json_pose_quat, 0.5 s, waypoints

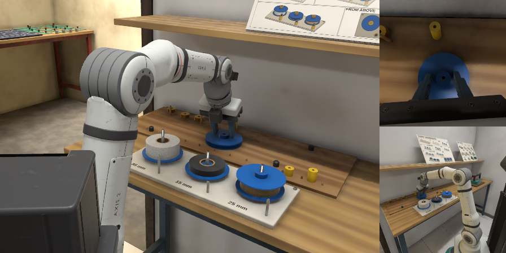R 535 -318 33, 34 -22 -91, -54 -84 1, 43. Base. Camera -397 -123 438, 92 -9 -38, -9 -100 3
{"arm": {"position": [0.535, -0.318, 0.033], "rotation": [0.061, 0.939, -0.273, 0.200], "gripper": 0.043}, "base": [0.000, 0.000, 0.000]}

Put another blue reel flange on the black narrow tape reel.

{"arm": {"gripper": 0.020}}
